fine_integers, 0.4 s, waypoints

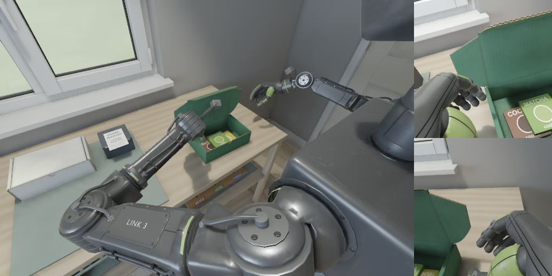R 520 -335 937, 15 66 -74, 98 -18 4, 31, tips 15 24 124, 21 70 125, 4 70 125, -13 70 122, -27 72 109. L 486 20 934, 5 -45 -89, -100 -2 -5, 62, tips 15 -9 125, 21 -87 126, 4 -86 126, -12 -86 122, -27 -84 110. Base. Camera 30 326 1425, 58 -45 -68, -59 -80 2
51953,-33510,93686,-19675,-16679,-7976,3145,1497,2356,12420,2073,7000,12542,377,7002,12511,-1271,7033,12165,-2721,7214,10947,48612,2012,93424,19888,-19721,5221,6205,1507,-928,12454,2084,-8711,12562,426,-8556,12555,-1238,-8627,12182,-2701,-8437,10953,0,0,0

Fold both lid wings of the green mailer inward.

57845,-33063,96057,-18708,-14375,-9848,3158,1490,2369,12418,2076,6997,12544,375,7016,12515,-1241,7089,12149,-2795,7142,10922,52707,7633,95240,18805,-17265,7504,4237,1505,-1905,12465,2085,-7542,12556,428,-7504,12504,-1238,-7312,12179,-2708,-7481,10947,-1,-2,2
